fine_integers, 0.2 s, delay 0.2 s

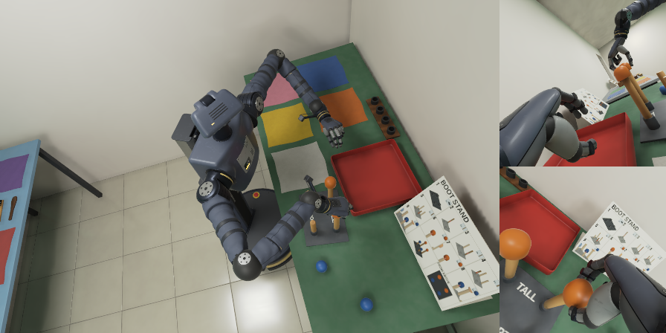R 519 -113 223, -1 -1 -100, 87 49 -1, 41, tips 15 17 124, 24 74 125, 6 72 125, -10 43 56, -22 42 50. L 444 242 156, 44 -64 -63, -48 43 -77, 44, tips 15 -17 124, 23 -76 125, 6 -77 125, -10 -40 66, -22 -39 59. Base. Camera 599 -632 1489, -33 43 -84, 93 31 -21
51949,-11342,22287,-15893,-27069,139,4064,1538,1707,12420,2388,7356,12546,630,7187,12527,-994,4316,5577,-2188,4230,5040,44365,24175,15632,-9894,24898,-12446,4412,1517,-1705,12411,2339,-7568,12497,596,-7665,12522,-974,-3997,6559,-2159,-3868,5940,0,0,0

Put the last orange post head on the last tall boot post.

51989,-11336,21225,-15888,-27077,131,2508,1682,3012,12219,2292,6608,12426,619,6606,12330,-1025,4254,5607,-2143,4193,5099,44355,24179,15634,-9894,24898,-12446,4428,1534,-1703,12408,2338,-7583,12499,594,-7680,12521,-975,-3996,6565,-2139,-3870,5949,2,1,-4
